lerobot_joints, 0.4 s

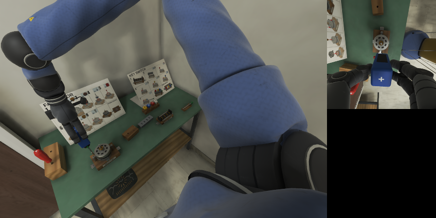R joints 122 18 -117 118 -58 20 2, 625 32 285, -2 7 -100, -99 -11 2, 35, tips 0 -29 176, 15 29 178, -15 29 178. Torso joints 757. Base. Camera 123 -55 757, 57 -45 -69, -62 -79 0
{"j1.pos": 121.8, "j2.pos": 18.3, "j3.pos": -116.7, "j4.pos": 117.8, "j5.pos": -58.1, "j6.pos": 20.1, "j7.pos": 2.1, "grip.pos": 23, "thumb_x.pos": 0.0, "thumb_y.pos": -29.2, "thumb_z.pos": 176.2, "index_x.pos": 15.2, "index_y.pos": 28.5, "index_z.pos": 177.7, "middle_x.pos": -15.2, "middle_y.pos": 28.6, "middle_z.pos": 177.5, "t1.pos": 756.5, "forward.pos": 0.0, "left.pos": 0.0, "turn_left.pos": 0.0}

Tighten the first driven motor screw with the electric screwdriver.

{"j1.pos": 121.4, "j2.pos": 17.7, "j3.pos": -116.7, "j4.pos": 117.1, "j5.pos": -57.7, "j6.pos": 19.8, "j7.pos": 2.5, "grip.pos": 14, "thumb_x.pos": 0.0, "thumb_y.pos": 1.1, "thumb_z.pos": 164.0, "index_x.pos": 15.2, "index_y.pos": 1.9, "index_z.pos": 167.9, "middle_x.pos": -15.2, "middle_y.pos": 4.5, "middle_z.pos": 169.4, "t1.pos": 756.6, "forward.pos": 0.0, "left.pos": 0.0, "turn_left.pos": 0.0}
